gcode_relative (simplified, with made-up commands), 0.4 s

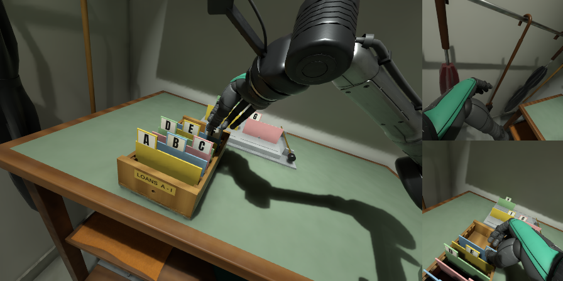R 531 -239 123, 31 20 -93, 74 -67 10, 15, tips 15 32 124, 21 62 126, 4 61 125, -12 63 122, -28 64 109. L 365 319 294, 51 -58 -63, -75 -67 1, 96, tips 15 12 123, 21 -106 124, 4 -106 125, -13 -107 122, -28 -104 102. Base. Head -33 9. Camera 283 -51 259, 68 -54 -50, -49 -84 24

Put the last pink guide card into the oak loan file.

T1 G91 G1 X25.2 Y-64.9 Z27.8 A-0.2 B0.9 C0.6 S14.9
